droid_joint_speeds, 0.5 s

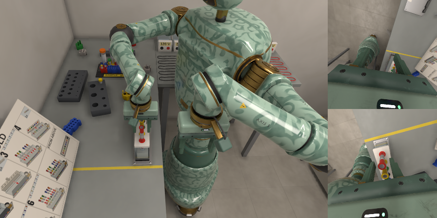R joints 97 -5 -91 79 -122 108 -14, 413 101 183, 0 0 -100, 89 -45 0, 40. L joints 117 70 -86 117 163 -140 -11, 362 332 328, -1 0 -100, 90 -43 -1, 68. Torso joints 401. Base. Camera 619 560 805, -38 -59 -72, -87 50 5

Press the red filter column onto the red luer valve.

[0.22, -0.04, 0.10, 0.01, 0.12, 0.16, -0.02, 0.64, 0.00, 0.00, 0.00, 0.00, 0.00, 0.00, 0.00, 0.38, 0.000, 0.000, 0.000, 0.000]
